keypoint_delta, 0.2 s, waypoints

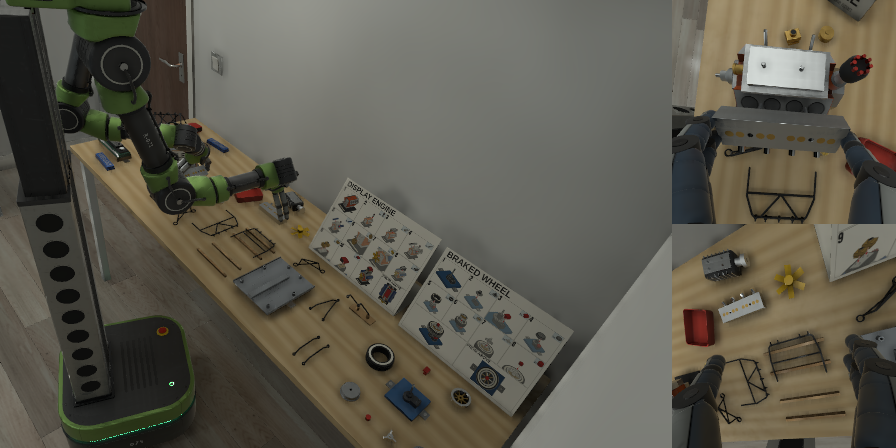R -60 965 1367, 7 96 27, 52 20 -83, 126, tips 0 -75 146, 12 74 147, -12 74 147. L -388 1006 1539, -27 92 27, 71 0 71, 126, tips 0 70 146, 12 -76 145, -12 -75 146. Base. Camera 1153, 10 60 80, 99 -16 0

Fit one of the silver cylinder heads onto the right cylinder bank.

R500500500i500500500m500500500 L498503502491500489509499507t500481504i500514505m500517505 B500500500
